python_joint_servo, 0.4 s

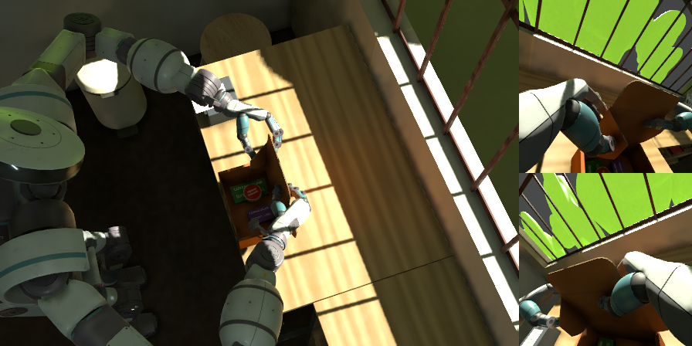R joints 113 61 -111 121 4 -12 146, 658 -55 970, -2 87 -50, 100 3 2, 0, tips 24 50 152, 25 67 154, 5 66 153. L joints 52 56 -40 123 55 -32 74, 644 84 951, 2 -86 -51, -100 -2 -1, 41, tips 20 -26 153, 30 -88 155, 6 -88 154. Torso joints 443. Base. Camera 461 -679 2644, 8 38 -92, 96 -28 -3
right.servo_j([1.970, 1.066, -1.932, 2.116, 0.063, -0.210, 2.556])
right.gripper.move(0.000)
right.move_thumb(0.024, 0.050, 0.152)
right.move_index(0.025, 0.067, 0.154)
right.move_middle(0.005, 0.066, 0.153)
left.servo_j([0.907, 0.986, -0.698, 2.153, 0.967, -0.561, 1.298])
left.gripper.move(0.041)
left.move_thumb(0.020, -0.026, 0.153)
left.move_index(0.030, -0.088, 0.155)
left.move_middle(0.006, -0.088, 0.154)
torso.move(0.443)
base.move(0.000, 0.000, 0.000)

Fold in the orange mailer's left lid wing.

right.servo_j([1.962, 1.061, -1.936, 2.110, 0.062, -0.213, 2.556])
right.move_thumb(0.025, 0.079, 0.140)
right.move_index(0.029, 0.045, 0.145)
right.move_middle(0.006, 0.057, 0.149)
left.servo_j([0.922, 0.927, -0.701, 2.144, 0.917, -0.605, 1.322])
left.gripper.move(0.031)
left.move_thumb(0.021, -0.033, 0.152)
left.move_index(0.030, -0.084, 0.154)
left.move_middle(0.006, -0.086, 0.153)
